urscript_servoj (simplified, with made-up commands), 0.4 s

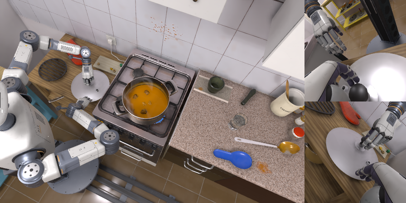R joints 74 1 -110 112 31 -62 71, 316 175 80, 1 0 -100, 53 85 0, 96, tips 15 -12 123, 21 106 124, 4 106 125, -13 107 122, -28 104 102. L joints 82 70 -110 89 127 -71 -111, 417 376 78, 0 1 -100, 41 91 0, 47, tips 15 -16 125, 23 -78 126, 7 -78 126, -10 -40 66, -22 -39 59. Torso joints 667. Base. Camera 427 -516 1326, 24 38 -89, 89 -46 5
right: servoj([1.2874, 0.0126, -1.9165, 1.9526, 0.5455, -1.0806, 1.2342])
right: rq_move(0)
right: set_thumb([0.015, -0.012, 0.123])
right: set_index([0.021, 0.106, 0.124])
right: set_middle([0.004, 0.106, 0.125])
right: set_ring([-0.013, 0.107, 0.122])
right: set_little([-0.028, 0.104, 0.102])
left: servoj([1.4291, 1.2258, -1.9179, 1.5470, 2.2097, -1.2420, -1.9309])
left: rq_move(129)
left: set_thumb([0.015, -0.016, 0.125])
left: set_index([0.023, -0.078, 0.126])
left: set_middle([0.007, -0.078, 0.126])
left: set_ring([-0.010, -0.040, 0.066])
left: set_little([-0.022, -0.039, 0.059])
set_torso([0.667])
set_base([0.000, 0.000, 0.0000])

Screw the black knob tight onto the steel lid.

right: servoj([1.2855, 0.0127, -1.9184, 1.9508, 0.5432, -1.0790, 1.2344])
left: servoj([1.3728, 1.4695, -1.9012, 1.8086, 2.0988, -0.6810, -1.1895])
left: rq_move(130)
left: set_thumb([0.015, -0.015, 0.125])
left: set_little([-0.021, -0.040, 0.059])
set_base([0.000, 0.000, 0.0001])
